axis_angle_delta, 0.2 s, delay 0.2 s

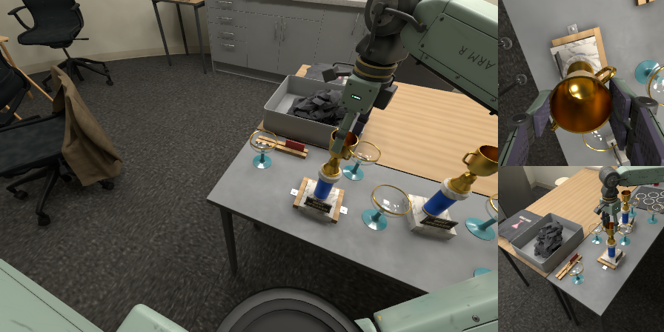R 662 2 1015, 0 1 -100, 96 -27 0, 55. Base. Camera 228 34 1338, 61 29 -74, 43 -90 0

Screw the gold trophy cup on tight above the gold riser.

position: 0.0 0.0 -0.1; rotation: -0.01 0.01 -1.00 47.6; gripper: 4.6
base: 0.0 0.0 0.0
